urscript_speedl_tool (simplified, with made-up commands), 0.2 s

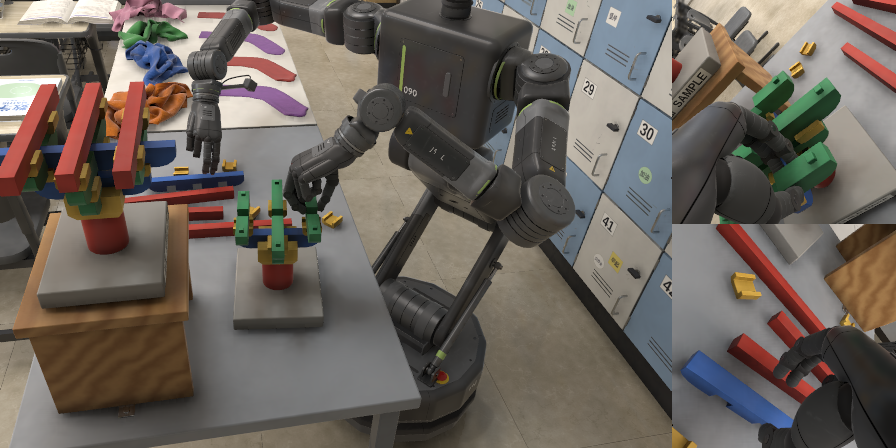R -263 705 1167, -17 98 -4, 23 0 -97, 43, tips 15 18 124, 24 76 126, 6 76 126, -10 40 66, -21 39 59. L -13 583 839, -2 100 -4, 100 2 8, 15, tips 15 -31 124, 23 -61 125, 6 -60 125, -10 -43 56, -22 -42 51. Base. Camera 1571, 3 60 80, 100 -5 0

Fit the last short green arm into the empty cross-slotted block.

right: speedl(in_tool([0.016, -0.001, 0.080, 0.00, 0.00, 0.00]), a=5)
right: rq_move(164)
right: set_thumb([0.000, 0.032, 0.000])
right: set_index([0.000, -0.035, 0.000])
right: set_middle([0.000, -0.033, 0.000])
right: set_ring([0.000, 0.000, 0.000])
right: set_little([0.000, 0.000, 0.000])
left: speedl(in_tool([0.000, 0.002, 0.007, 0.00, 0.00, 0.00]), a=5)
left: rq_move(253)
left: set_thumb([-0.001, 0.041, 0.015])
left: set_index([0.004, -0.020, 0.007])
left: set_middle([0.001, -0.025, 0.012])
left: set_ring([0.000, 0.000, 0.000])
left: set_little([0.000, 0.000, 0.000])
set_base([0.000, 0.000, 0.00])
